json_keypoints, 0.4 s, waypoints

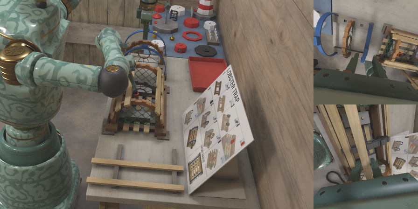R 437 -29 140, 41 0 -91, 91 0 41, 29. L 478 271 220, 0 0 -100, 0 -100 0, 40. Base. Camera 506 -1212 956, 3 80 -60, 100 3 9
{"right": {"points": [388.3, -28.7, 249.5, 415.2, -28.6, 130.1, 459.8, -28.5, 150.1]}, "left": {"points": [478.3, 271.1, 340.3, 478.4, 241.2, 220.3, 478.3, 301.5, 220.4]}, "base": [0.0, 0.0, 0.000]}

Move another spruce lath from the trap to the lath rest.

{"right": {"points": [387.3, -29.2, 250.0, 427.9, -28.5, 136.6, 446.1, -28.5, 144.9]}, "left": {"points": [478.4, 271.1, 340.1, 478.5, 241.2, 220.1, 478.5, 301.5, 220.2]}}
